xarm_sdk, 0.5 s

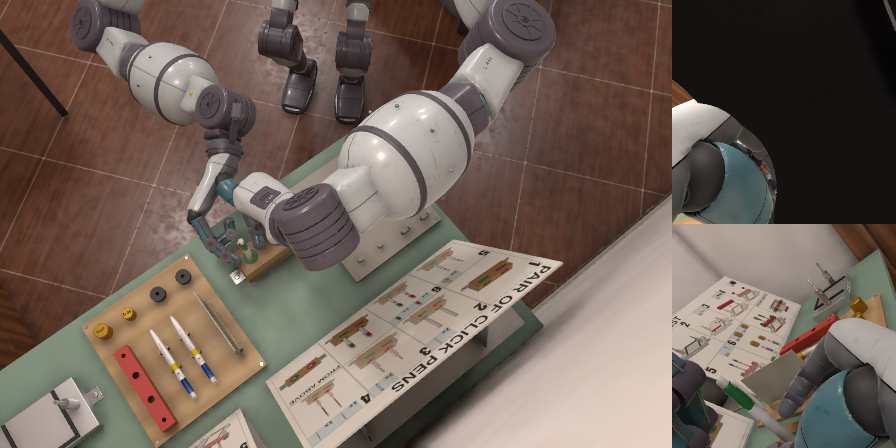R 879 24 874, 66 71 -25, 73 -68 0, 13, tips 22 35 153, 23 82 155, 9 54 93. L 849 74 942, 1 0 -100, 48 87 0, 0, tips 25 -53 152, 34 -74 154, 8 -56 152. Base. Camera 1156 226 1838, -34 -5 -94, -17 99 0
right.set_servo_cartesian([879.3, 24.4, 874.0, -179.6, -75.4, 46.8])
right.set_gripper_position(94)
right.move_thumb(21.5, 34.5, 153.1)
right.move_index(23.3, 81.7, 154.9)
right.move_middle(8.8, 54.3, 92.6)
left.set_servo_cartesian([848.6, 74.0, 941.6, 179.8, 0.6, 151.0])
left.set_gripper_position(0)
left.move_thumb(24.9, -53.1, 152.4)
left.move_index(33.7, -74.4, 153.7)
left.move_middle(8.4, -56.5, 151.8)
base.move(0.0, 0.0, 0.0)

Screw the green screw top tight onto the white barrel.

right.set_servo_cartesian([879.2, 24.2, 874.0, -179.5, -75.4, 46.8])
right.set_gripper_position(97)
right.move_thumb(21.6, 34.0, 153.1)
right.move_index(23.3, 82.5, 154.5)
right.move_middle(8.7, 54.4, 92.6)
left.set_servo_cartesian([850.2, 74.5, 939.9, 179.7, 0.2, 151.2])
left.move_thumb(22.8, -60.9, 149.6)
left.move_index(33.0, -71.8, 152.9)
left.move_middle(8.6, -57.9, 152.1)
base.move(-0.1, 0.1, 0.0)
